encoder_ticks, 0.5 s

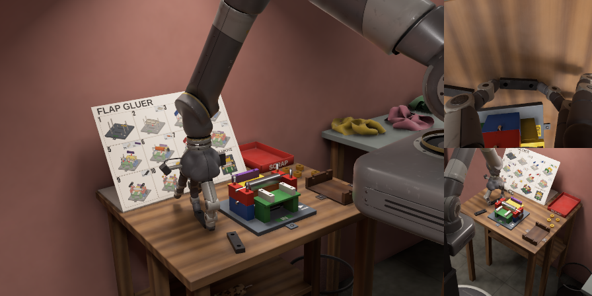R joints -13 52 -2 96 -6 37 17, 619 112 23, 0 0 -100, 95 -30 0, 77, tips 0 -50 176, 30 121 160, 0 50 178, -30 124 158. Torso joints 797. Base. Camera -238 735 547, 74 -60 -32, -64 -77 -4
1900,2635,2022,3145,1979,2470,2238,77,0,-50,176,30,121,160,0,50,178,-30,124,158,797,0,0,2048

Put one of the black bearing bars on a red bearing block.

1904,2605,2024,3160,1970,2488,2222,60,0,-41,175,30,109,170,0,35,176,-30,108,169,797,0,0,2048
